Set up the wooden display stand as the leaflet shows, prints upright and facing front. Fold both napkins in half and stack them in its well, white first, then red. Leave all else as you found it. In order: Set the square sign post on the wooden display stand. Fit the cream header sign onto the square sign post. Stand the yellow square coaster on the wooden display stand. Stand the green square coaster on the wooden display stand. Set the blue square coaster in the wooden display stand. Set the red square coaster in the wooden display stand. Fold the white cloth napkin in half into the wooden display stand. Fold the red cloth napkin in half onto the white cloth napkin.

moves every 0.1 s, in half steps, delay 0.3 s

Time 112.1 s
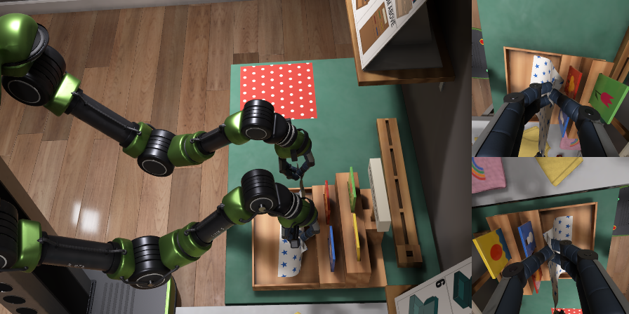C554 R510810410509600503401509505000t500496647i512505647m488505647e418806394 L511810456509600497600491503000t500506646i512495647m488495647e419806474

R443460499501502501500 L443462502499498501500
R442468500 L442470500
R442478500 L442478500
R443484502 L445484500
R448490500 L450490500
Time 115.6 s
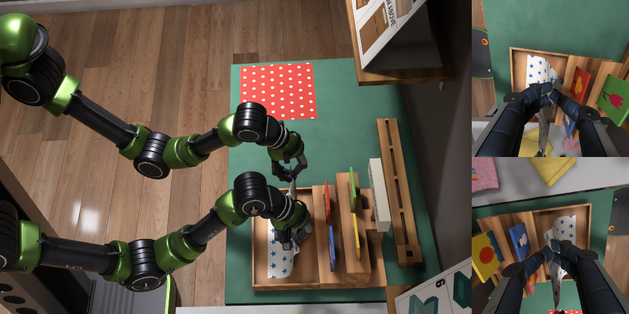C554 R507813409509600503400508505000t500496647i512505647m488505647e416809393 L508813456509600496600491503000t500506646i512495647m488495647e416809474

R504516499499498499500 L506518500501502499500
R513536499497498497500 L514536500503502497500
R521558499499498496500 L524558499504504496500
R527568499497498494500 L530568499503504494500
R528574498497496494500 L533574499504504493500
R524576499496496493500 L530576499503502492500
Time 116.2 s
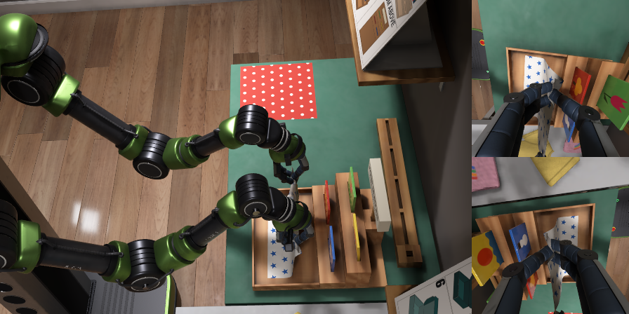C554 R510818409510600502401510504000t500496647i512505647m488505647e415810393 L510818456510599497600490502000t500506646i512495647m488495647e415810475

R507574499497496486500 L511574500503502486500
R486572500498498480500 L489572500503502480500
R459566500499500473500 L460564502502502473500
R439556500498500469500 L441556501501502469500
R429548501499500467500 L429548501501500469500
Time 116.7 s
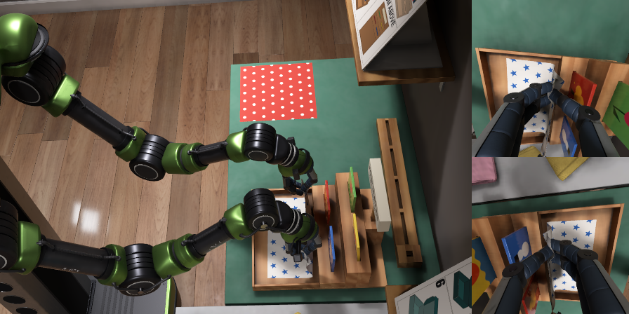C554 R513834409516599500401516501000t500496647i512505647m488505647e409815392 L515834456517599499599483499000t500506646i512495647m488495647e410815476

R428544500499500470500 L428546500501500472500
R434542500501500475500 L434544500501500475500
R438542499499500479500 L439544500501500477500
R445540500500500483500 L445540500499500482500
R449536499499500484500 L450534500499500484500
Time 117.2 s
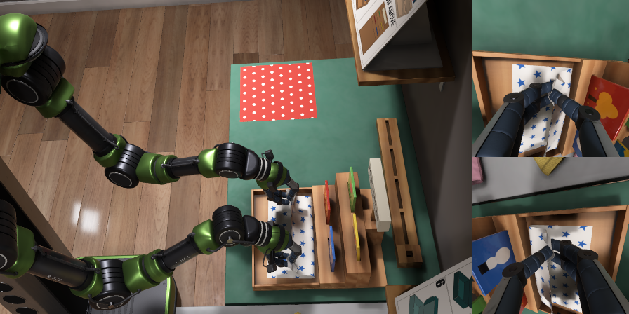C554 R501844409536593499407536501000t500496646i512505647m488505648e386827388 L502844456536593500593464499000t500506646i512495647m488495647e388827480

R466524499 L466522502
R480512500 L480512502
hold
L497502500
hold
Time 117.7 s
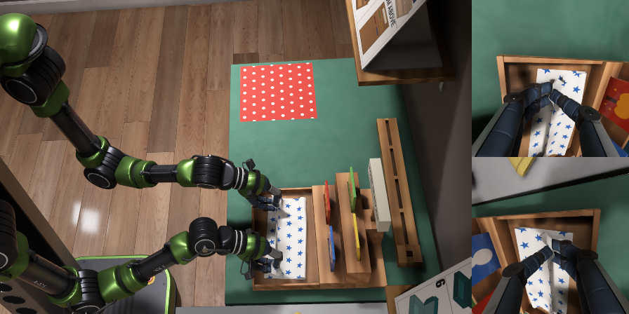C554 R493850409545589499411545501000t500496646i512505647m488505648e372832385 L494850456545589499589455499000t500506646i512495648m488495647e374831483

hold
Rt500514493i500490496m500489495 Lt500487493i500511495m500510495
Rt500504496i500498497m500497497 Lt500496496i500503497m500503497
Rt500493499i500506499m500506499 Lt500506499i500494499m500494499
Rt500489499i500509499m500509499 Lt500509500i500491499m500491500
Rt500489500i500509501m500509500 Lt500510501i500490500m500490500
Rt500493500i500506501m500506500 Li500494500m500494500
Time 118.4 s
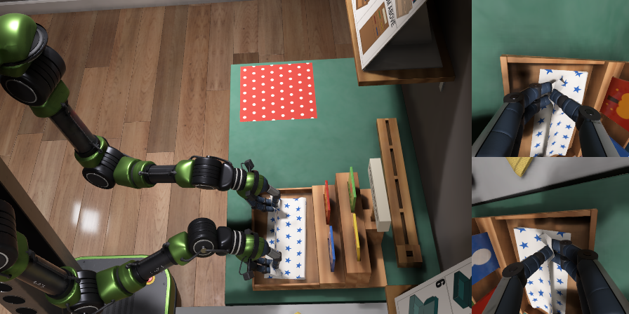C554 R493850409545589499411545501000t500495646i512506647m488506647e372832385 L494851456545589499589455499000t500506645i512495647m488495646e374832483

Rt500498500i500502500m500502500 Lt500502500m500498500
hold
R497500500500500506500 L497498500500500506500
R494502500501500516500 L494500500501500516500
R494502500501500530500 L493502501501500530500
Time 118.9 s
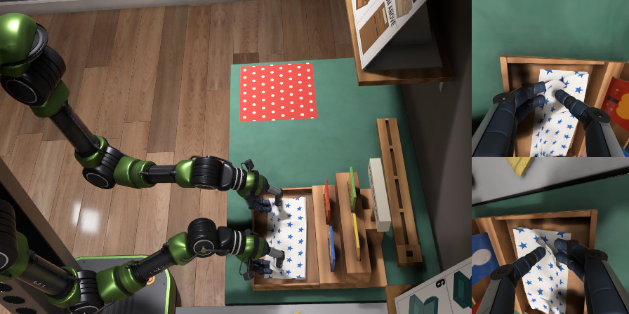C554 R493850409545589499411545501013t500484645i512514646m488515646e372832385 L494851456545589499589455499013t500516646i512486646m488486646e374832483

R492504500502500540500 L490504501499500540500
R490500501500500544500 L487500501500500544500
R484496501500500544500 L483496500500500544500
R476480501501500533500 L475480499501500533500
R466460499500500514500 L466460499500500514500
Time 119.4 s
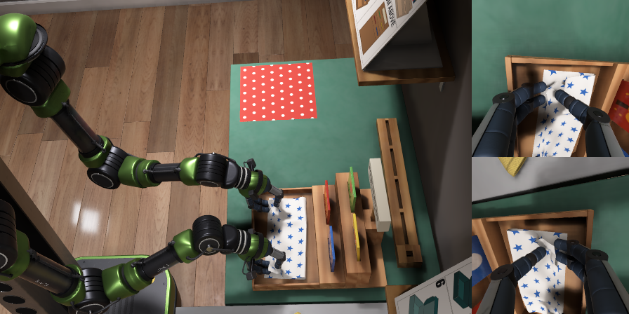C554 R492851409530595500405530501012t500485645i512514646m488514646e380829387 L492851457530595500595470499013t500515645i512486646m488486646e381829481

R452442499500500494500 L452440499500500494500
R439426500499500479500 L439426497500502480500
R431420497499500470500 L431420497499500470500
R428422497499500467500 L428424497501500466500
R436434497501500469500 L436434497499500467500
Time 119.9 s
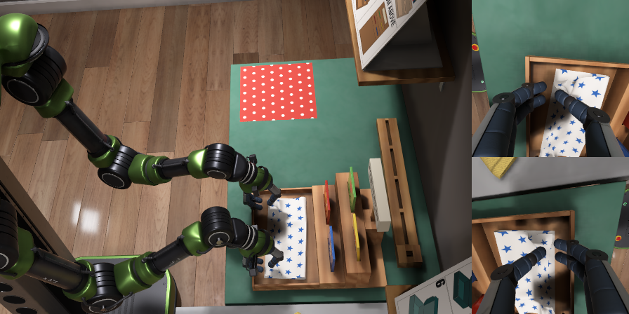C554 R486845409517599500401517501012t500485645i512514646m488514646e381829387 L486845457517599500599483499012t500515645i512486646m488486646e382829481

R449448496501500475500 L451450497501500475500
R465464498500500480500 L465464498499500482500
R476476498499500487500 L476476498499500487500
R483484500500500492500 L483484500500500492500
R489488500500500494500 L489488500
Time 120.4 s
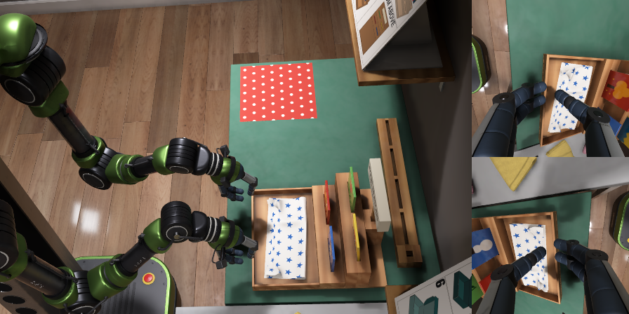C554 R473832409537593500407537501012t500485645i512514646m488514646e367833384 L474832456537593500593463498012t500515645i512486646m488486646e369833484

R492492500 L492492500500500497500
hold
hold
hold
hold
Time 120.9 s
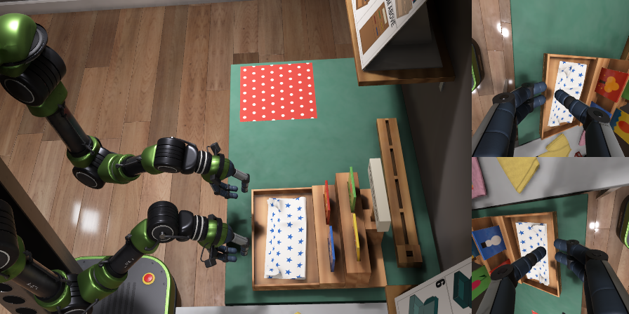C554 R471829409542591500409542501012t500485645i512514646m488514646e364833383 L472829456542591500591458499012t500515645i512486646m488486646e366833485

B500504500
B500511500
B500519500
B500527500
B500535500
B500542500
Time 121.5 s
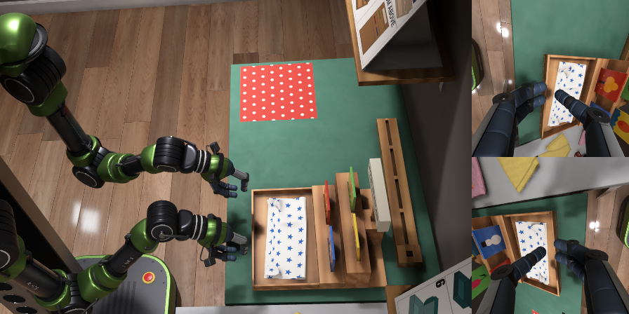C554 R471829411542591500409542501012t500485645i512514646m488514646e364833387 L472829458542591500591458498012t500515645i512486646m488486646e366833489

B500549500
B500554500
B500559499
B500563500
B500567500
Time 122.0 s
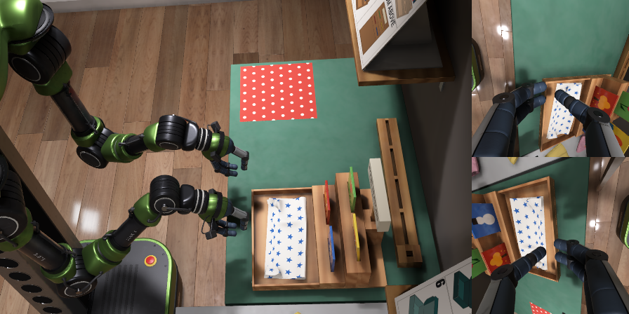C554 R471829432542591500409542501012t500485645i512514646m488514646e364833410 L472829480542591500591458499012t500515645i512486646m488486646e366833512

B500570500
B500572500
B500573500
B500573500
B500573499
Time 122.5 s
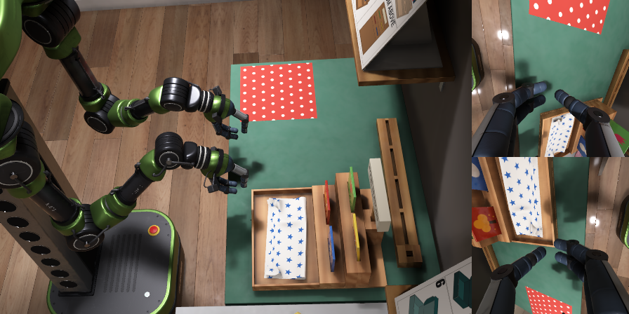C554 R472829467542591500409542501012t500485645i512514646m488514646e365833446 L472829515542591499591458499012t500515645i512486646m488486646e367833548

B500571500
B500568500
B500564500
B500560500
B500555500
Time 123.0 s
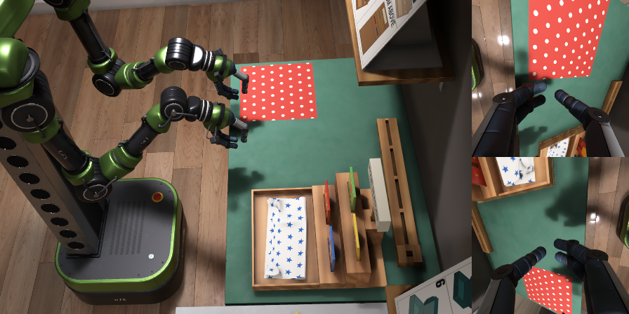C554 R472829506542591499409542501012t500485645i512514646m488514646e365833484 L473829553542591499591458499012t500515645i512486646m488486646e367833586

B500550500
B500543500
B500536500
B500529500
B500522500
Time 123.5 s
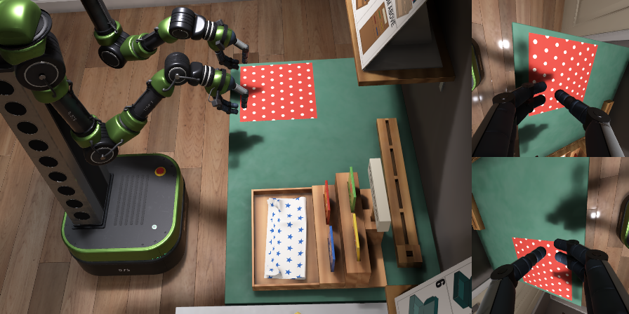C554 R473829536542591499409542501012t500485645i512514646m488514646e366833513 L473829583542591499591458499012t500515645i512486646m488486646e368833614

B500513500
B500505500
hold
hold
R494518500t500491500i500509500m500509500 L493518501t500509500i500491500m500491500
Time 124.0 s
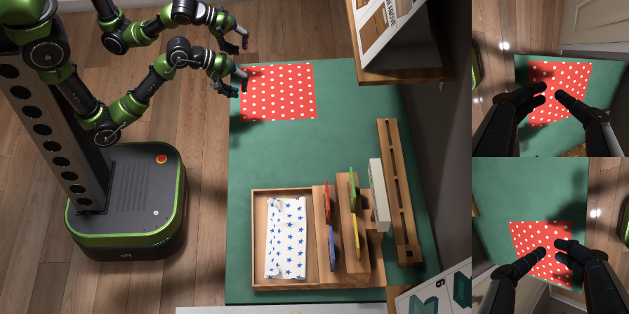C554 R473829548542591499409542501012t500485645i512514646m488514646e366833523 L474829596542591499591458499012t500515645i512486646m488486646e368833624

R490540504t500482500i500518500m500518500 L489540505t500517500i500483500m500483500
R484570504t500475500i500525500m500525500 L483570505t500524500i500476500m500475500
R482590504t500473500i500528500m500528500 L482588504t500527500i500473500m500472500
R484596501t500474500i500527500m500527500 L484596501t500527500i500473500m500473500
R489590500 L489590500m500481500
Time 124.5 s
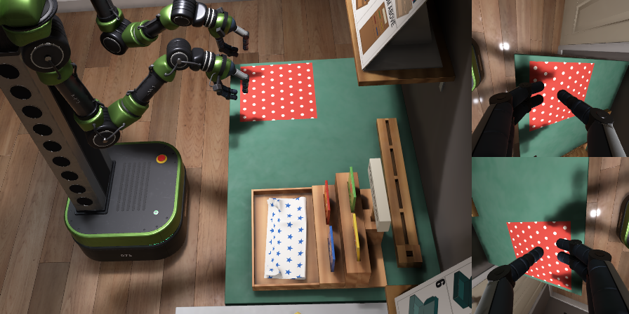C554 R472832548542591499409542501034t500474646i512524646m488524647e362833521 L473832595542591499591458498033t500526646i512476646m488476647e364833626

R494572500 L493572501
R497554500 L496554501
R497536500 L497536500i500498500
R497524500 L500524500
R497516500 L499516499
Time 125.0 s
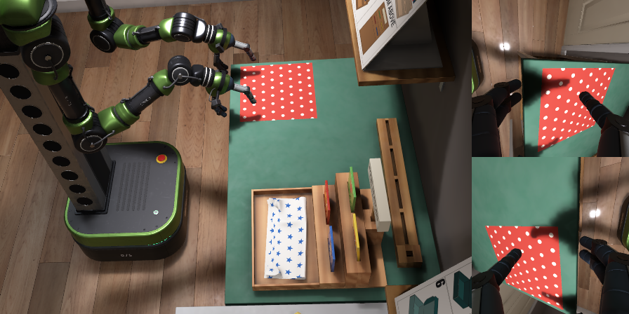C554 R470850548542591499409542501093t500444646i512554646m488554647e354834518 L470850596542591499591458498093t500556646i512446647m488445647e356834629

R497510500
L497504500
hold
hold
hold
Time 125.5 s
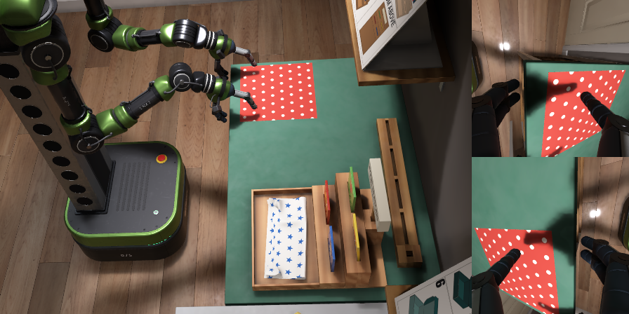C554 R470855548542591500409542501094t500444646i512555646m488555647e353834517 L471854595542591499591458499095t500557646i512445647m488445647e355834630

hold
hold
R499500501
hold
hold
R499498501
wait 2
R499512501 L499514501
R501526501 L500528503
R501538501 L501538504
R501538501 L503538503
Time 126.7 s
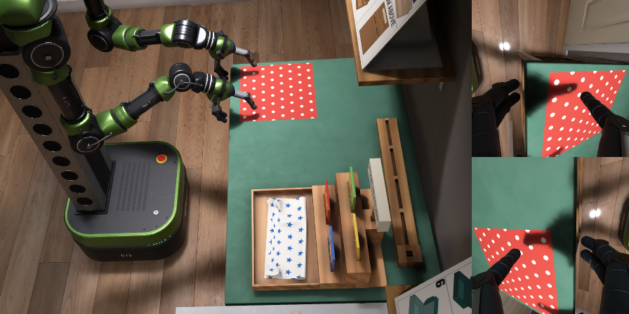C554 R470855548542591499409542501094t500444646i512555646m488555647e353834517 L470855596542591499591458498095t500557646i512444647m488445647e354834630

R500536500 L501536501
R499530501 L497530500
R490520501 L489520500
R479514501 L480512500
R473512501 L475510499t500497500
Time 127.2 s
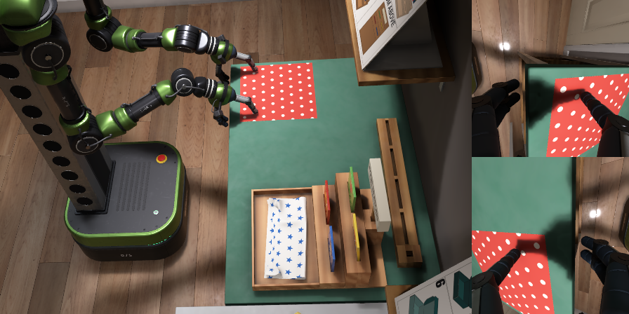C554 R470862549542591499409542501094t500444646i512555646m488555647e352834517 L471862596542591499591458498095t500557646i512444647m488445647e353834630

R470508501t500506501 L470506501t500494501
R465506501t500509502 L465504501t500491502
R462504501t500512502 L462504501t500489502
R460504499t500513502 L462504501t500488502
R463504499t500514502 L463504502t500487502
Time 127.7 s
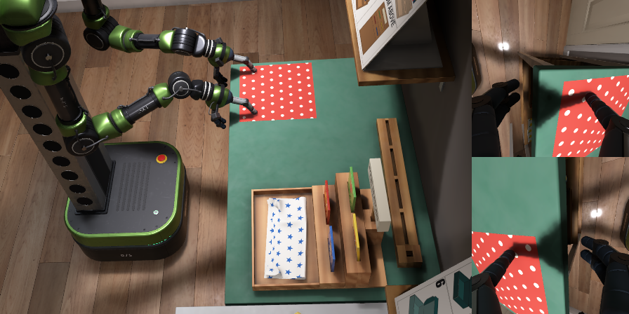C554 R467863549543590500410543501103t500435644i512555646m488555647e348833515 L468863596543590499590457499102t500564644i512444647m488445647e349833632

R463506499500502503500t500515502 L465504501t500486502
R463506499t500515502 L465506501t500486502
R463506499t500516502 L463506502t500486502
R466506499t500517503 L465506501t500485502
R473506498 L473504501
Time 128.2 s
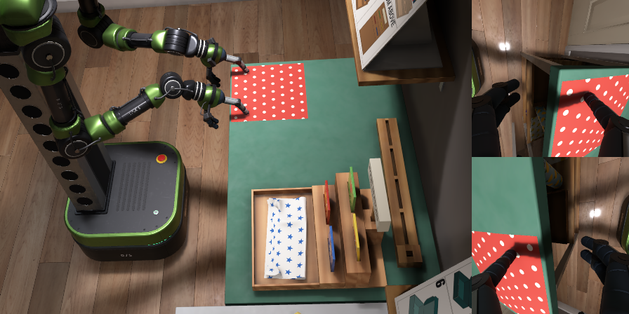C554 R460863549544590500410544502100t500438644i512555646m488555647e343833512 L461863596544590499590456498099t500561645i512444647m488445647e344833635

R482502498t500517502 L482500501t500485501
R489486500t500517502 L489486503t500485501
R492472500 L493470501
R494472500t500514501 L494470500t500488501
Rt500507500 Lt500496501
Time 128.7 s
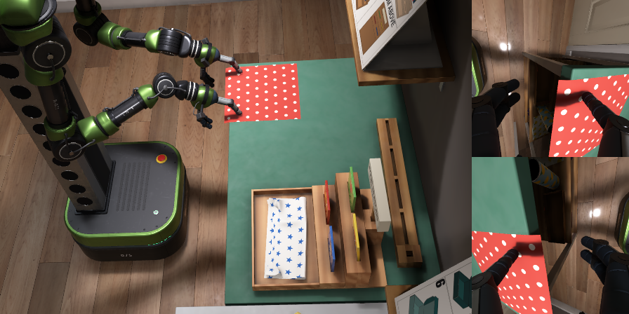C554 R456862549544590499410544502096t500442645i512555646m488555647e340832510 L457862596544590499590456498095t500557645i512444647m488445647e341832637

Rt500493499 Lt500508500
Rt500488499 Lt500511499
Rt500488499 Lt500510499
hold
R497498500
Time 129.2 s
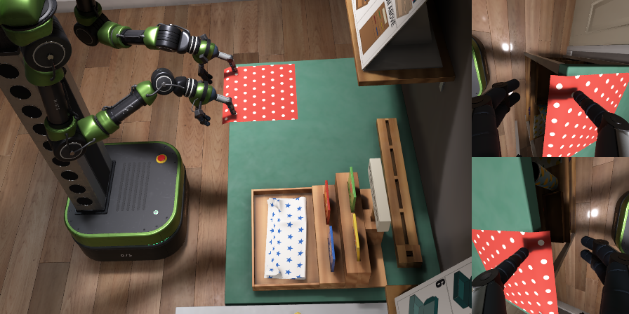C554 R455859549542591499409542502085t500453646i512555646m488555647e340832511 L456858596542591499591458498087t500549647i512444647m488445647e342832637

hold
Rt500499500 L500500500
L501500501
hold
L499498501
hold
